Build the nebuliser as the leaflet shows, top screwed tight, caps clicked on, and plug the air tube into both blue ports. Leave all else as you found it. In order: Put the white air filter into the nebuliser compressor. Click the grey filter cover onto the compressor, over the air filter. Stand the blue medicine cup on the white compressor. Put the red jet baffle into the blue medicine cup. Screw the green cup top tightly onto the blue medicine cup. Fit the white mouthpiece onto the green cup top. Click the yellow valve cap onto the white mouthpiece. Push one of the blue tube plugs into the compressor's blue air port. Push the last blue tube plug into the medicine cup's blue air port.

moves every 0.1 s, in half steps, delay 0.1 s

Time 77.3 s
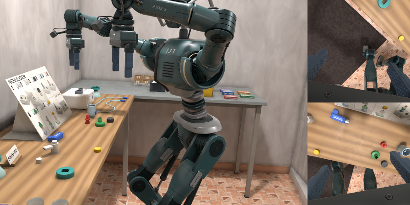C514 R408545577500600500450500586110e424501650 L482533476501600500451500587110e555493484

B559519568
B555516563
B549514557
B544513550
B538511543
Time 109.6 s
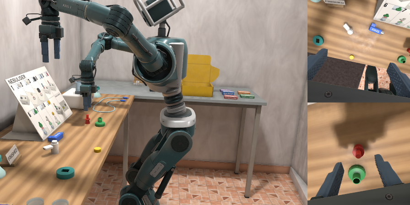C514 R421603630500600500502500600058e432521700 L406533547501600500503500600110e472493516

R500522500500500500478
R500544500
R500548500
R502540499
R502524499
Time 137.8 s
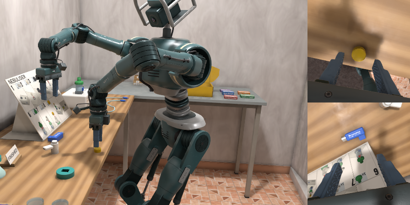C514 R395575568500600500469500405065e408510642 L451617544500600500503500600053e495521501

L499524498
hold
L500500500
hold
R500500500500500500489 L500500500500500500460
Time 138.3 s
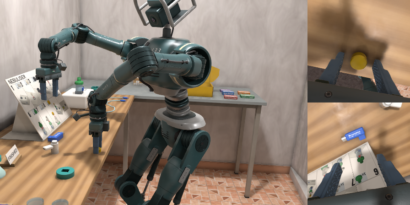C514 R395575568500600500469500405065e408510642 L451622544500600500503500600053e495524501

L500500500500500500460
L500500500500500500460
L500500500500500500462
hold
hold
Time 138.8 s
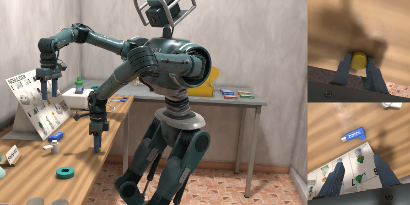C514 R395575568500600500469500405054e408510642 L451622544500600500503500600027e495524501

R502504496500496500500 L500494500
R509520479500478500500 L502468499500498500500
R519540457500456500500 L504438499500494500500
R526556443500430500500 L524416495500482500500e537444486
R530562435500412500500 L546406492499470498500e555434481
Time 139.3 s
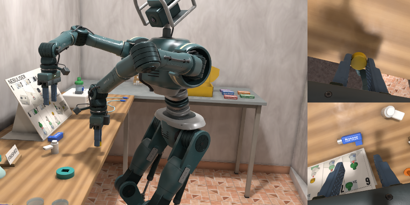C514 R398582561500600500499500400054e409514634 L453610544500600500496500600027e499516499

R531560434500402500500 L566406490502460499500e573436475
R531556434500400500500 L577410487502452499500
R530554432500400500500 L580410485502448499500
R532554428500404500500 L578410486500448497500
R530544435498424501500 L577412487499452498500
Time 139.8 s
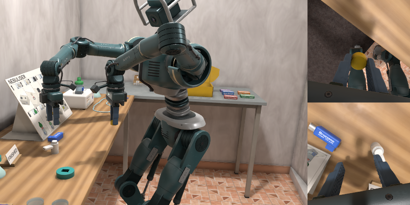C514 R407598543501600501577500437054e415527616 L472586540500600500455500590027e522502492

R523534449498448501500 L575418488499458498500e600472493
R510518473498474501500 L562434491502470499500e589480498
R503508490 L546450492502482499500
L527472496
R500500500 L509492499499498498500
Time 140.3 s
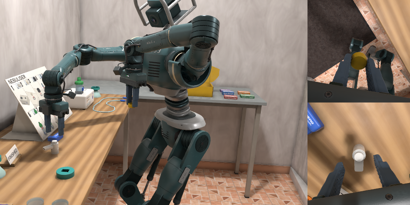C514 R410602536500600500590500457054e420532609 L486570538500600500436500577027e543498492

hold
hold
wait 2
R500500503
hold
R498500501
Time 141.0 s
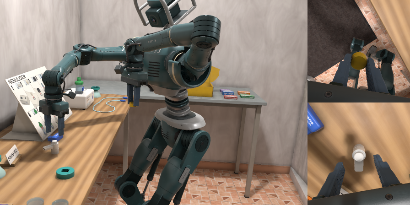C514 R410602536500600500590500457054e419532609 L486570538500600500435500576027e542498492

hold
hold
hold
R499524498
R499548496
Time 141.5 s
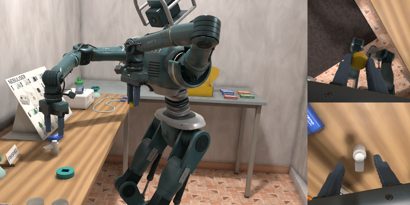C514 R410604536500600500590500457054e420533609 L486570538500600500435500576027e542498492

R499560496
R500556497
R500550500
R500542500
R500526500
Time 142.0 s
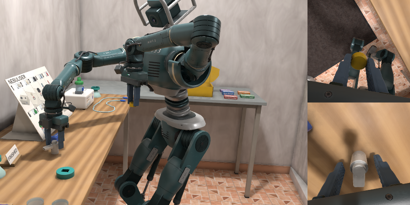C514 R410618535500600500590500457054e422541606 L486570538500600500435500576027e542498492

hold
hold
hold
R498500501500502500460
R500500500500502500460
R500500500500500500460
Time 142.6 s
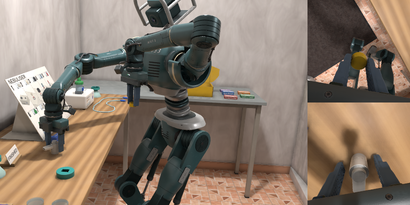C514 R410619535500600500590500456046e422542606 L486570538500600500435500576027e542498492

R500500500500500500460
hold
hold
R500480500500494500500
R503448500500484500500
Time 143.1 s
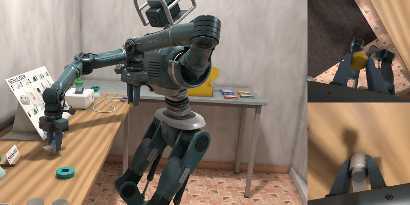C514 R410619535500600500590500456028e422541607 L486570538500600500435500576027e542498492

R512422499500458500500
R525414497500424500500
R535420497500402500500
R542432497502392499500
R543444499502392499500
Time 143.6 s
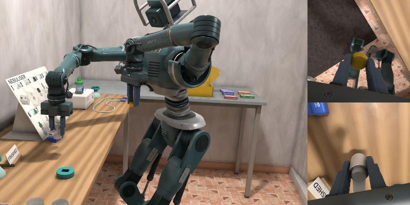C514 R417598535500600500597500525028e419530609 L486570538500600500435500576027e542498492

R543448499500392500500
R540448498500392500500
R538448498500392500500
R538450498502392499500e508470497
R536450499502392499500e508472497
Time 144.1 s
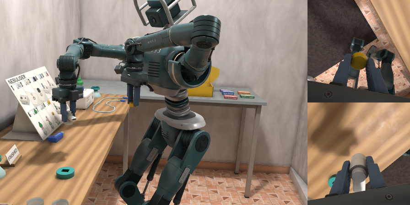C514 R426585535500600499541501591028e420523610 L486570538500600500435500576027e542498492

R536448499500392500500
R539448497500392500500
R542444497500392500500
R548438498500392500500
R550438499500402500500
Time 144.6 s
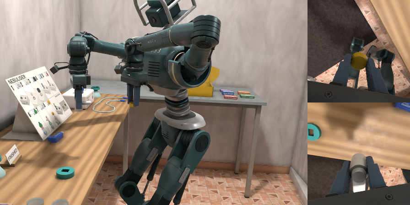C514 R437571534500600500446501584028e422517608 L486570538500600500435500576027e542497492

R548442498500420500500
R535458497500444500500
R514480500
hold
R498500501502500499500
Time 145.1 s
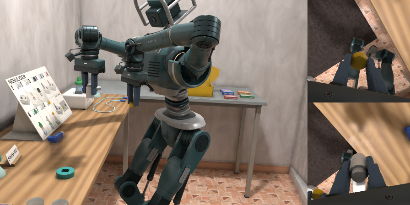C514 R445560534500600500412500547028e425513607 L486570538500600500435500576027e542497492

R500500500
hold
hold
B500499498
B500496494
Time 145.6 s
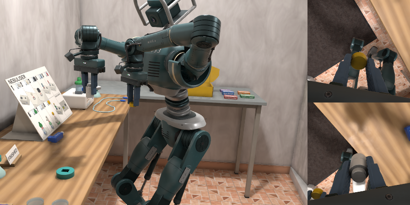C514 R445560534501600500412500547028e425513607 L486570538500600500436500577027e542497492

B501492488
B501488482
B501485475
B502481468
B502477463
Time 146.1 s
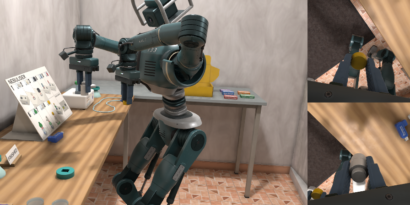C514 R435560546500600500415500553028e421513619 L476570546500600500442500581027e529497496

B502473458
B502471453
B502468449
B502466445
B502464443
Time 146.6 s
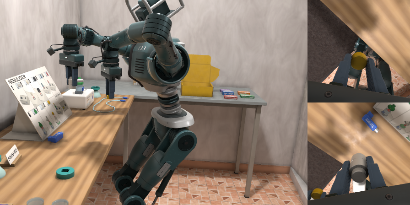C514 R415560576501600500426500567028e414513651 L456570569500600500457500590027e498497510

B501463440
B501461438
B502461437
B502461437
L500500500 B502461437
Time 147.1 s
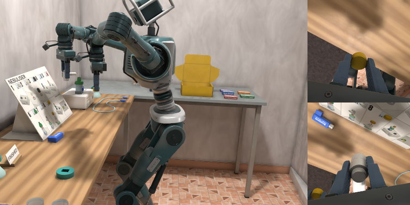C514 R398560619501600500444501583028e414513692 L436570603500600500479500598027e464497536

B502461439
B502463440
R500500500501500502500 B502464442
B502466445
B502468449
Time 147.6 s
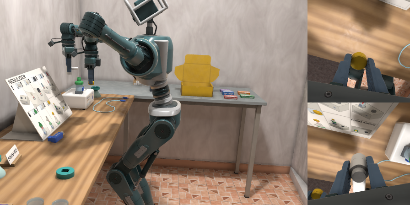C514 R391560662500600500463500593028e423513730 L425570639500600499500501600027e437497567

B501471453
B501474458
B502477463
B502480469
B501484475
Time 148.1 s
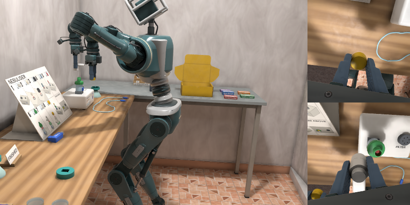C514 R392560693500600500477500597028e433513755 L422570665500600499516501599027e423497592

B501489481
B501493487
B501496494
hold
hold
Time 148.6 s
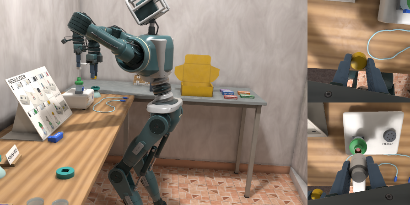C514 R393560701500600500481500598028e437513762 L422570672500600500520500598027e420497599

R500526497
R502554496
R502564499
R500554500
R500546500
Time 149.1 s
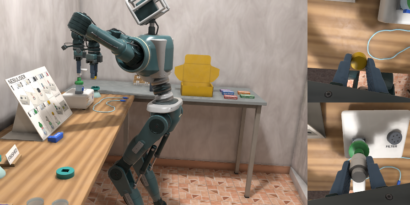C514 R393572700500600500481500598028e436519762 L422570671500600500520500598027e420497598

R502540499
R502534499
R502534499
R502540499
R502542499
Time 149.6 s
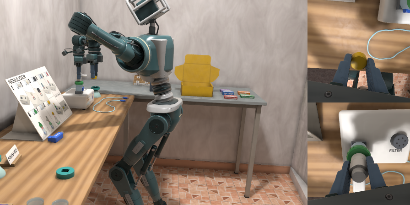C514 R393577700499600500482500598028e435522763 L422570671500600500520500598027e420497599

R502542499500498497500
R502540499
R502524499
R502510499
R502506499
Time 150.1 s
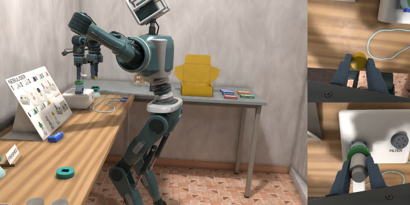C514 R393577700500600500481500598028e435522763 L422570671500600500520500598027e420498599

hold
hold
hold
R502504499500500500518
hold
R502502499
